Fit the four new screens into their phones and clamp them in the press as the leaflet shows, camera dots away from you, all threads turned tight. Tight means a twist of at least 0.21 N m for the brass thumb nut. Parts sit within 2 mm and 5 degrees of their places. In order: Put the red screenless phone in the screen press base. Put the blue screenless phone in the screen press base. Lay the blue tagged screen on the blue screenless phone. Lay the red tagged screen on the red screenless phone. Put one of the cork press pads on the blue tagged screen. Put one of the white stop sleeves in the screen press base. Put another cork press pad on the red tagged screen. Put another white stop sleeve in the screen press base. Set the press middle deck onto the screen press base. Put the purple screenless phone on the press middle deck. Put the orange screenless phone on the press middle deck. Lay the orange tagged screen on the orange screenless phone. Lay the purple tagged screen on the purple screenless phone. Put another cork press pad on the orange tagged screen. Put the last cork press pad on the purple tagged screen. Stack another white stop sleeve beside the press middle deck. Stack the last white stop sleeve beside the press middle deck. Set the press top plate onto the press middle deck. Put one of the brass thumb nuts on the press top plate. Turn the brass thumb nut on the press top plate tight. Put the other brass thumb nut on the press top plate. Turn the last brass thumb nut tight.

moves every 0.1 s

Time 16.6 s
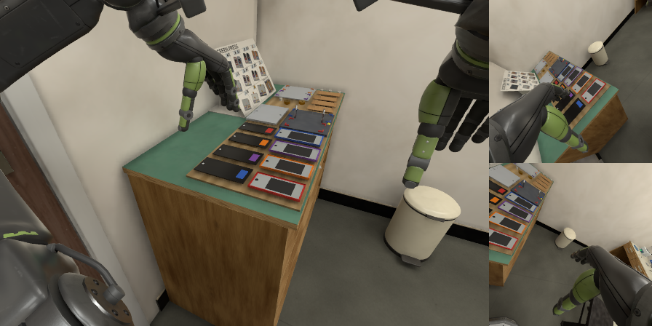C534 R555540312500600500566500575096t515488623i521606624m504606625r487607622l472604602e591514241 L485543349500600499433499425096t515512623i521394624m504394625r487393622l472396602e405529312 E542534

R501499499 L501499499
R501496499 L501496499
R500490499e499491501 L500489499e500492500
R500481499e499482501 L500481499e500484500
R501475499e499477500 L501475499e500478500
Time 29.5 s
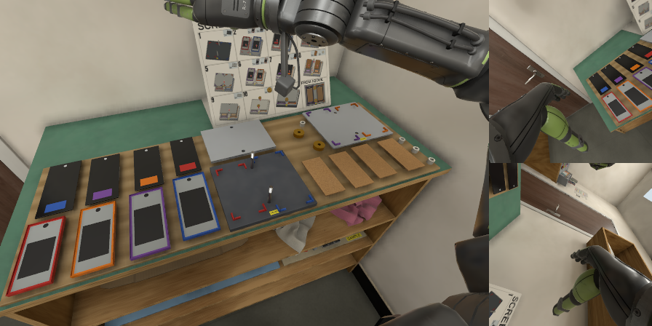C546 R485532372465523591407478470096t515488623i521606624m504606625r487607622l472604602e595541316 L387538276500600500532499405096t515512623i521394624m504394625r487393622l472396602e379525188 E481546

R543554505456518499500
R540551496459516499500
R537546488462515499500
R534541482465514498500
R530534478468512498500
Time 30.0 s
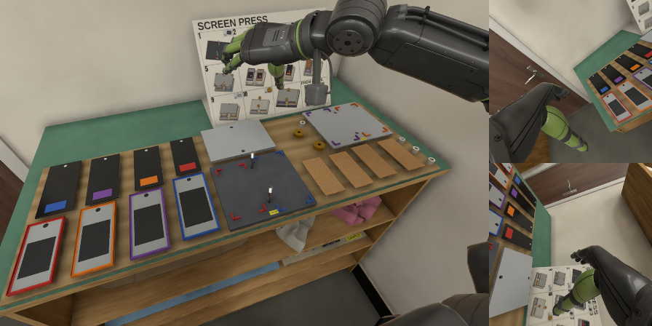C546 R507561368489582556405475518096t515488623i521606624m504606625r487607622l472604602e603544310 L387538276500600499532499405096t515512623i521394624m504394625r487393622l472396602e379525188 E481546

R526529476470510498500
R522523476474508498500
R519518477478507498500
R516514478481505498500
R513510482484504498500
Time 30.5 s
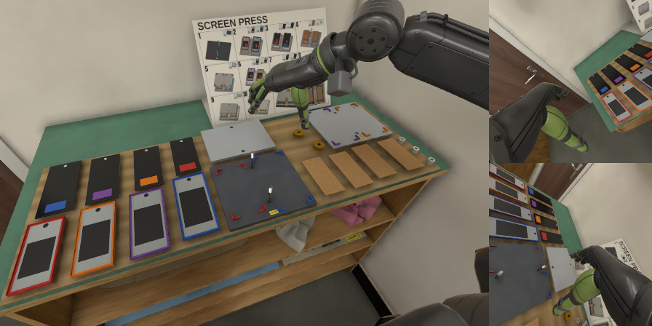C546 R519574353498599515409492540096t515488623i521606624m504606625r487607622l472604602e608546306 L387538276500600499532499405096t515512623i521394624m504394625r487393622l472396602e379525188 E481546

R510507486487503498500
R507504489491502499500
R504502493495502499500
R502501497
hold
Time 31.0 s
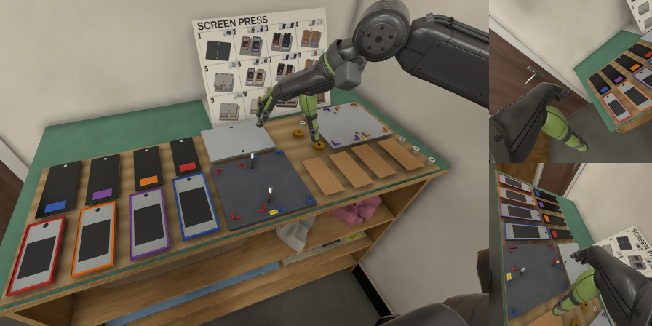C546 R522577348500600500410500544096t515488623i521606624m504606625r487607622l472604602e609547305 L387538276500600500532499405096t515512623i521394624m504394625r487393622l472396602e379525188 E481546

hold
hold
hold
hold
R500498501
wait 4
Li501500500r500505501
Lm501500500r500528499l501515506
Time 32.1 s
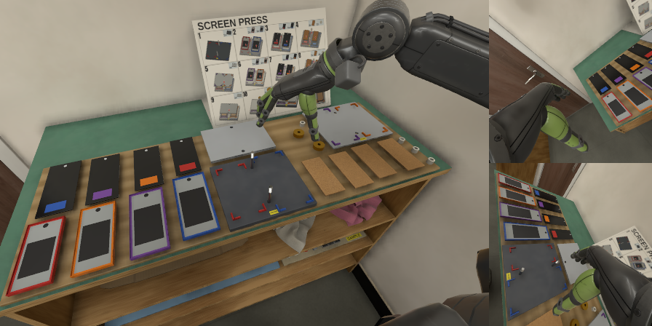C546 R522577348500600500410500544096t515488623i521606624m504606625r487607622l472604602e609546305 L387538276500600500532499405096t515512623i521394624m504394625r487394622l472396602e379525188 E481546

Li502500500m502500500r501559478l505546502
Lr502557452l507562477
Lr503531449l505544453
Ll502515461
Ll500500480
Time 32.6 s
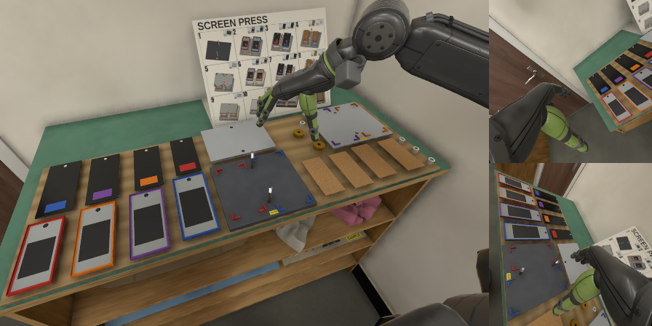C546 R522577348500600500410500544096t515488623i521606624m504606625r487607622l472604602e609546305 L387538276500600500532499405096t515512623i523394624m506394625r490460569l478462566e379525188 E481546

hold
Lr500500499l501500498
Ri501500500r500495501 Ll501500499
Rm501500500r500472499l501485506
Ri502500500m502500500r501440477l505454502
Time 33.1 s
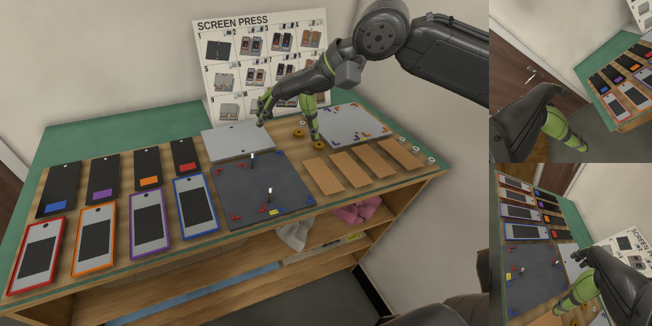C546 R522577348500600500410500544096t515488623i522606624m505606625r486585622l473594607e609547305 L387538276500600500532499405096t515512623i523394624m506394625r490460566l479461560e379525188 E481546

Rr502443452l507438477
Rr505470449l506456454
Rr502494473l504485459
Rr500500493l501499482
Rr500500496l501500495
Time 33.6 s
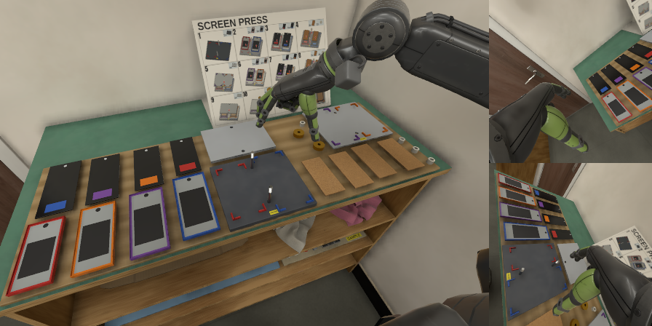C546 R522577348500600500410500544096t515488623i523606624m506606625r490540570l479538562e609547305 L387538276500600500532499405096t515512623i523394624m506394625r490460566l479461560e379525188 E481546

Rl500500497
Rr500500498l500500498 Le494509507
Rr500500499l500501499 Le489516512
Le490515512
Le492512511
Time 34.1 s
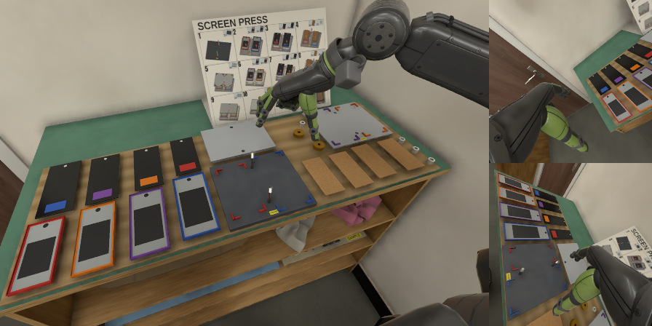C546 R522577348500600500410500544096t515488623i523606624m506606625r490540566l479539560e609546305 L386538276500600500532500405096t515512623i523394624m506394625r490460566l479461560e376530191 E481546

Le493512509
Le495508510
L501499500e495509507
Le496507508
Le496507507
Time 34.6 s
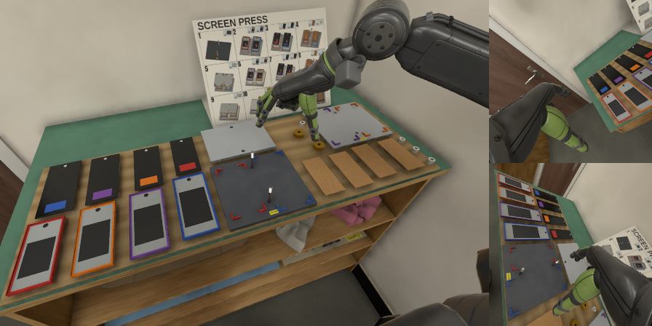C546 R522577348500600500410500544096t515488623i523606624m506606625r490540566l479539560e609546305 L386538276500600500532500405096t515512623i523394624m506394625r490460566l479461560e373535196 E481546

Le497505508
L501500500
L501500500e497507505
Le497506508
hold
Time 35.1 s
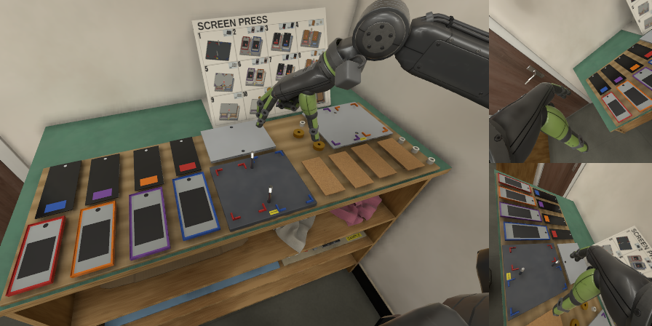C546 R522577348500600500410500544096t515488623i523606624m506606625r490540566l479539560e609547305 L387538276500600500532499405096t515512623i523394624m506394625r490460566l479461560e371538200 E481546

hold
hold
R508501501500508500500t500504501i500494501m500495500 L503509503500507500500t500496501i500506501m500505500
R517503503500517500500t500512501i500485501m500488500 L506520507500515500500t500488501i500513501m500512500
R524505504500525500500t500512501i500486501m500488500 L509532511500523500500t500492501i500507501m500512500
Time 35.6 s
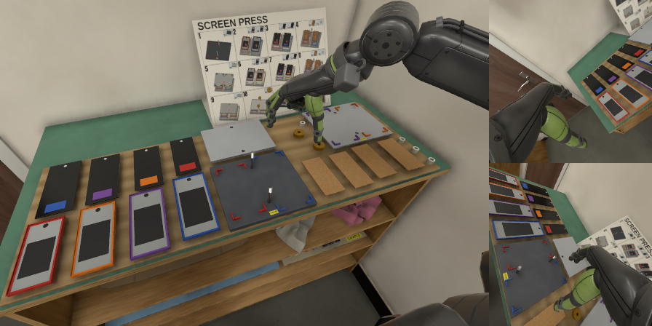C546 R526578349500600500416500555091t515493624i523597626m506600625r490540566l479539560e611547302 L388542278500600499522499402091t515507624i523402626m506400625r490460566l479461560e371541199 E481546

R528505505500529500500t500513500i501489500m500488500 L511540513500529500500t500494500i501504500m500505500
R529505506500531500500t500510500i501496500m500489500 L511545515501531499500t500499500
R529506506500531500500t500506500i500496500m500495500 L512546516501532499500t500490501i500505500m500504500r500500499l500500499
R530506506500532500500t500502500i499500500m501500500 L512547516501533500500t500497500i500502500m500502500r501500500
R530506507500532500500t500508500i500496500m500498500r500500499l500500499 L512547516501533500500t500490501i500504501m500505500r500500499
